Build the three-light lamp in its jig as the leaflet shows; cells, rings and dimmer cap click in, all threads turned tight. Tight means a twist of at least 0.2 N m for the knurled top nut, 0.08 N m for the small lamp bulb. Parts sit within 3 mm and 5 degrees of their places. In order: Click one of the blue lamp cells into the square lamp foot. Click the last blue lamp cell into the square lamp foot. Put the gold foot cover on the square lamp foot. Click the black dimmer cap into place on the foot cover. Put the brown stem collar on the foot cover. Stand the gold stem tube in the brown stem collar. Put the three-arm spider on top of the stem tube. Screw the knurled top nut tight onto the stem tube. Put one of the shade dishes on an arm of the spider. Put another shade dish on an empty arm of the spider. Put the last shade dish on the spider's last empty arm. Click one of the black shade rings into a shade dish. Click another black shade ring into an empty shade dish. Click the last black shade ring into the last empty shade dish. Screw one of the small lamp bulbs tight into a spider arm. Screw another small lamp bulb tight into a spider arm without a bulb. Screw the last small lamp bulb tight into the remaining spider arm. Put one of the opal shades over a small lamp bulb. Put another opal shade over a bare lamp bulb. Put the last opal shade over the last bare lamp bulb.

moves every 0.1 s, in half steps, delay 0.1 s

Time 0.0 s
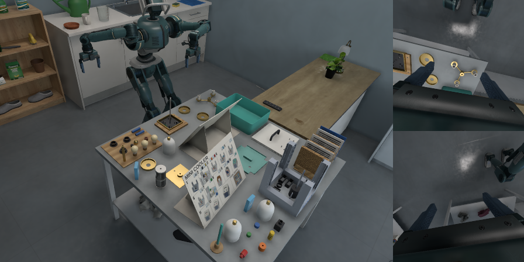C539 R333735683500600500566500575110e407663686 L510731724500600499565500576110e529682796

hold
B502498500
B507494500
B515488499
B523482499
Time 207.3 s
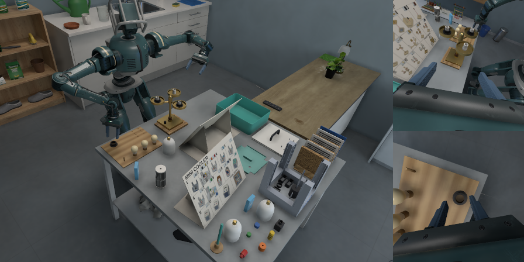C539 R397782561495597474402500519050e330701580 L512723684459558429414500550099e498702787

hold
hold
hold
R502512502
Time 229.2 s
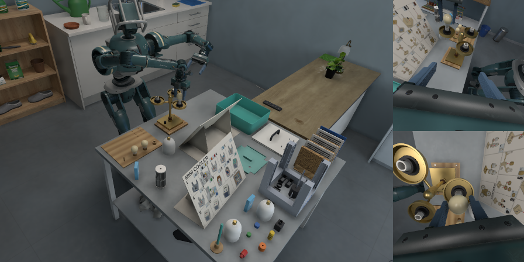C539 R494733612500600500592500460049e420671601 L511723684459558429414500550099e498702787

R500500500502386498500
R500500500502388498500e499512492
R500500500502386500500
R500500502502388500500
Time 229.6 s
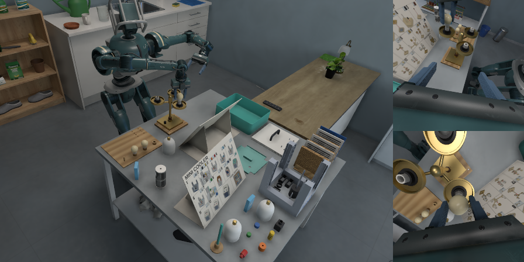C539 R494734612500600500594500533049e420675599 L512723684459558429414500550099e498702787

R500500500502386498500e501510494
R500500500502386498500
R500500500502386500500
R500502500502388500500e502514496
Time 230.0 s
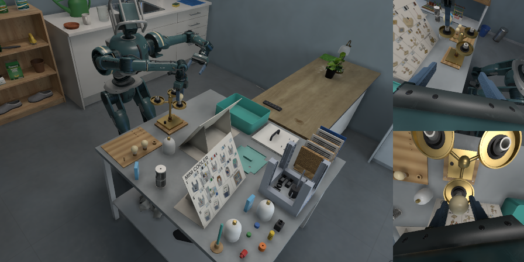C539 R494733612500600500525500597049e420677597 L511723684459558429414500550099e498702787

R500500500502388498500
R500498500502386498500e500510496
R500500500500386500500
R500500500500386500500e502506500
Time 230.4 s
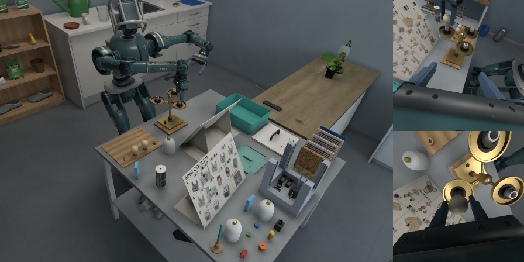C539 R494734612500600501443500582049e421681596 L511723684459558429414500550099e498702787

R500500500502388500500
R500500500502388498500
R500502500502388498500e500508496
R500500500502386500500
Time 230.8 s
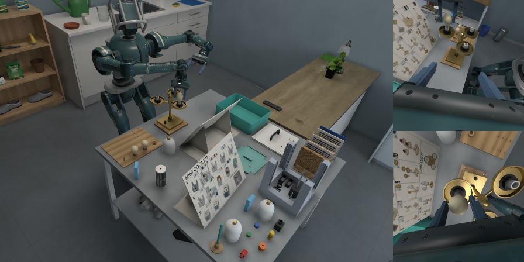C539 R494733612500600500402500520049e421683596 L512723684459558429414500550099e498702787

R500498500502386500500e502506500
R500500500502386500500
R500500500502388498500e502506498
R500502500502386498500
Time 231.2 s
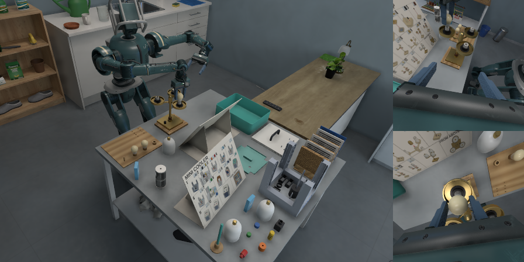C539 R494733612500600500429500430049e421685595 L512723684459558429414500550099e498702787

R500500500502398498500
R500500500500440500500
R500500500500480500500
hold
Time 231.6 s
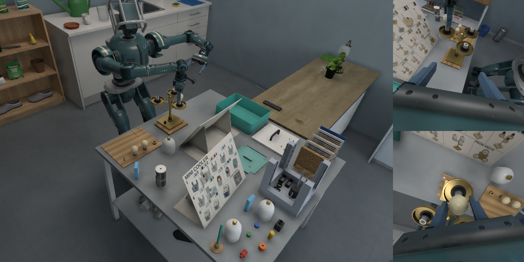C539 R494734612500600500490500401049e421686595 L512723684459558429414500550099e498702787

hold
R500500500500502500488
hold
hold
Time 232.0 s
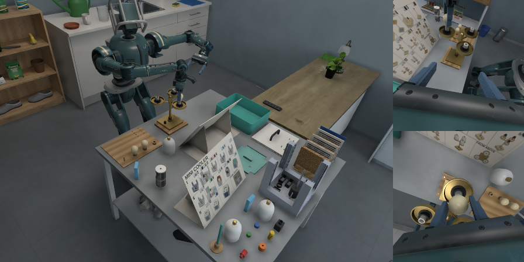C539 R494734612500600500491500400047e421687595 L512723684459558429414500550099e498702787

hold
R500500500500510500500e502492502
R500500500500552500500e502490502
R500500500498592500500
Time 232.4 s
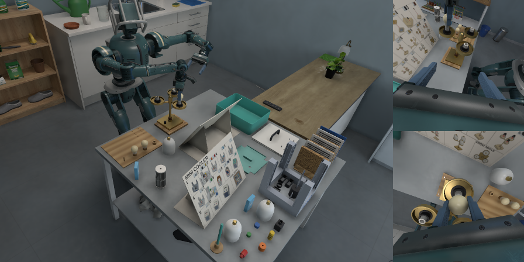C539 R494734612500600500488500401040e421686595 L512723684459558429414500550099e498702787

R500500500498606502500
R500502500498610502500e502490504
R500502498498610502500
R500502498496608502500
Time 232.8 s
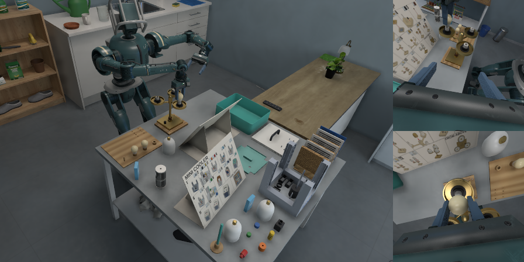C539 R494734612500600501422501437040e421684595 L511723684459558429414500550099e498702787

R500502498496610502500e502488504
R500500500498610502500
R500500500498610502500
R500500500498610502500e501488506
